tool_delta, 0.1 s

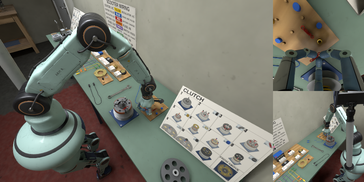R 52 706 481, -1 100 0, -61 0 -79, 8, tips 0 -13 132, 11 7 132, -9 6 132. Base. Camera 736, -1 73 68, 100 2 0

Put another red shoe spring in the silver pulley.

R491503462500500494497t500503499i499499499m500498499 B500500500
